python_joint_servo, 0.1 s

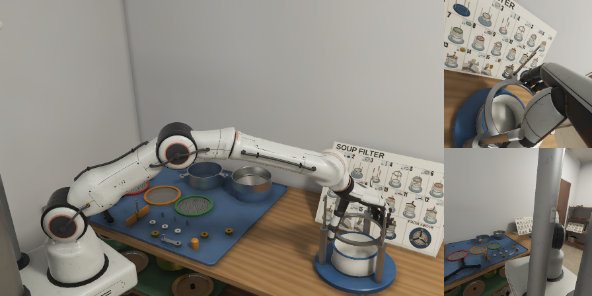R joints 40 54 56 13 43 -49, 746 -472 151, 3 0 -100, 96 -29 2, 136, tips 22 -25 171, 30 156 172, 5 157 176, -17 152 172, -40 147 146. Torso joints 519. Base. Camera -419 -1119 1036, 62 66 -42, 71 -70 -4
arm.servo_j([0.695, 0.936, 0.969, 0.226, 0.757, -0.849])
arm.gripper.move(0.136)
arm.move_thumb(0.022, -0.025, 0.171)
arm.move_index(0.030, 0.156, 0.172)
arm.move_middle(0.005, 0.157, 0.176)
arm.move_ring(-0.017, 0.152, 0.172)
arm.move_little(-0.040, 0.147, 0.146)
torso.move(0.519)
base.move(0.000, 0.000, 0.000)

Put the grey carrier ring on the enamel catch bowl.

arm.servo_j([0.694, 0.941, 0.963, 0.220, 0.762, -0.846])
arm.move_thumb(0.022, -0.026, 0.171)
arm.move_index(0.030, 0.157, 0.172)
arm.move_middle(0.005, 0.158, 0.176)
arm.move_ring(-0.017, 0.153, 0.172)
arm.move_little(-0.040, 0.147, 0.145)
